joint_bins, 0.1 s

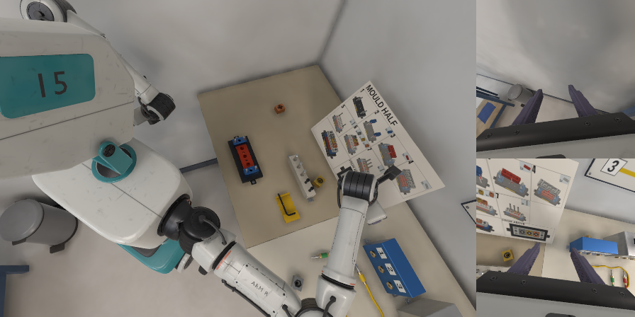R joints 64 100 -49 110 -110 90 49, 382 -616 1073, 28 -43 -86, -66 -73 15, 80. L joints 141 9 -123 128 -54 95 162, 274 227 1066, 1 73 -69, 96 -21 -20, 67. Torso joints 375. Base. Camera 34 -355 1780, 36 21 -91, 52 -85 1

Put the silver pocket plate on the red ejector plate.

127 135 126 126 128 126 136 159 128 128 128 128 128 128 128 133 128 128 128 128
